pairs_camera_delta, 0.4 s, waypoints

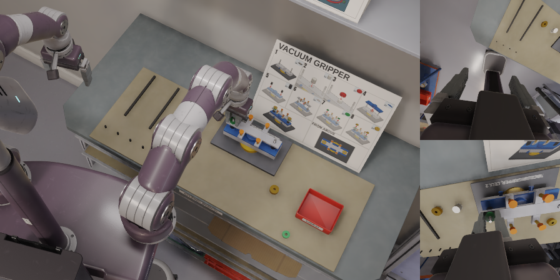R 76 -67 1757, -3 47 88, 88 44 -20, 23. L -385 -177 1503, -2 46 89, 97 23 -9, 94. Base. Camera 1627, 3 -47 -88

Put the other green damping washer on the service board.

R: position x=-18 y=-19 z=-29 rotation rx=+0.1 ry=+0.0 rz=+0.0 grip=-5 | L: position x=+0 y=+0 z=+0
